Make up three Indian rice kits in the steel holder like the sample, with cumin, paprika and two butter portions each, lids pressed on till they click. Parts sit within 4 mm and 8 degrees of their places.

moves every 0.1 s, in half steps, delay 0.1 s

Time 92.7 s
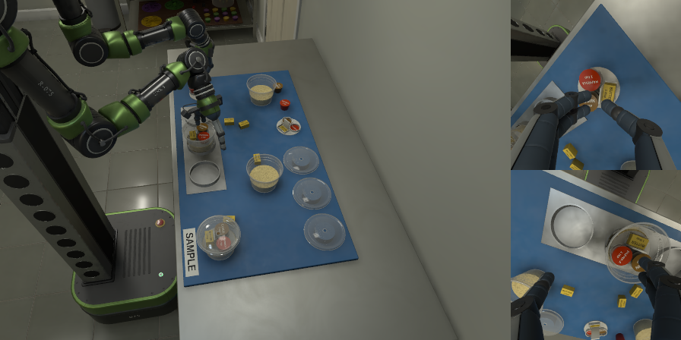C551 R469709459501600501442499581122t500430646i512569647m488569647e402657407 L451723548485597481559524577014t500516645i512485647m488485647e373659502

hold
hold
Rt500495500i500505500m500505500 L498512499
R499498497 L496526498
L496534498
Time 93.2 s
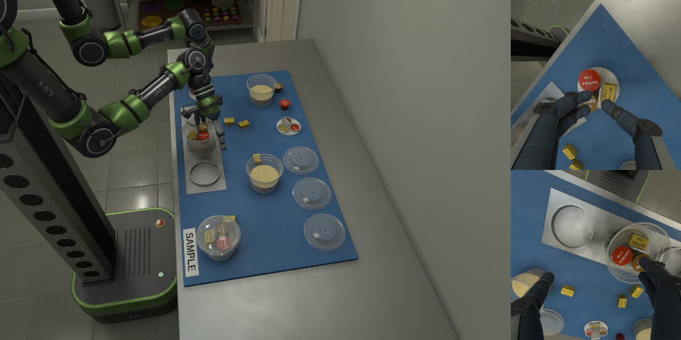C551 R469709459501600501442500581124t500429646i512570647m488571647e402657407 L451723548485597481559524577014t500516645i512485647m488485647e373659502

Ri500501500 L496532498
L498524499
L498516499
hold
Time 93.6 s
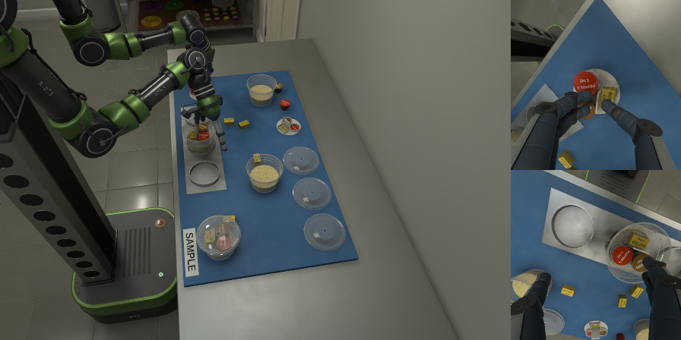C551 R469709459501600501442500581126t500425646i512574647m488575647e402657407 L451729548485597481559524577014t500516645i512485647m488485647e374659503

L499504497
hold
hold
hold
